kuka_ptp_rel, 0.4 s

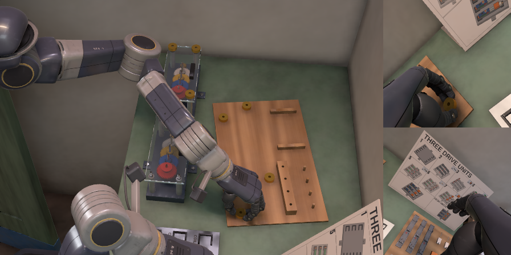R joints 43 84 -38 101 60 -115 34, 491 -240 305, 0 0 -100, 100 0 0, 96, tips 15 -12 123, 21 106 124, 4 106 125, -13 107 122, -28 104 102. L joints 28 68 -86 84 39 -68 53, 586 72 22, 0 -1 -100, -99 12 0, 17, tips 15 -31 124, 24 -62 125, 6 -64 125, -10 -40 60, -21 -40 54. Torso joints 545. Base. Camera 523 -634 1166, -5 64 -77, 100 9 1

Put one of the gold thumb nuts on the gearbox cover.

L: PTP_REL {A1 0.24, A2 4.71, A3 3.44, A4 3.15, A5 4.65, A6 -5.12, A7 -0.62}
L: GRIP(2.6)
L: SET_ring({ring_x 0.1, ring_y -0.9, ring_z -1.5})
L: SET_little({little_x -0.2, little_y -1.2, little_z -1.9})
